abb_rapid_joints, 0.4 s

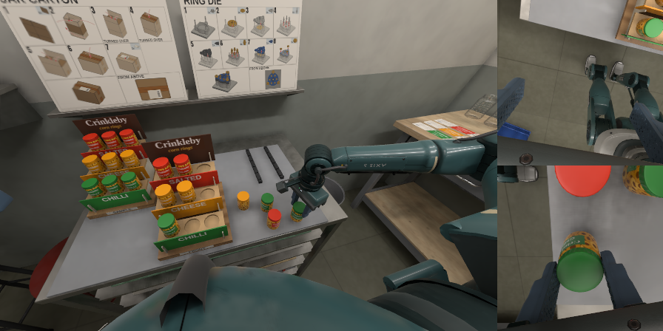R joints 83 65 -104 122 -104 74 -44, 360 -265 80, 0 0 -100, 97 23 0, 43. L joints 3 125 26 123 -46 91 -139, 296 294 394, 0 0 -100, 0 -100 0, 110. Torso joints 471. Base. Head -15 43. Camera 110 -22 554, 71 -19 -68, -26 -96 0
T_ROB_R: MoveAbsJ [83.3,65.1,-104.3,122.4,-103.9,74.5,-43.8], vmax, fine, tool0;
T_ROB_R: g_MoveTo 42.7;
T_ROB_L: MoveAbsJ [2.8,124.9,25.5,122.9,-45.9,91.3,-139.3], vmax, fine, tool0;
T_ROB_L: g_MoveTo 110.0;
Set_torso [470.6];
Set_base [0.0,0.0,0.0];
Set_head [-15.2,42.9];

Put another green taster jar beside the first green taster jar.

T_ROB_R: MoveAbsJ [92.8,55.7,-100.3,124.9,-93.8,83.0,-42.1], vmax, fine, tool0;
T_ROB_R: g_MoveTo 38.8;
T_ROB_L: MoveAbsJ [2.8,125.1,25.7,122.5,-45.7,91.5,-139.4], vmax, fine, tool0;
Set_torso [468.4];
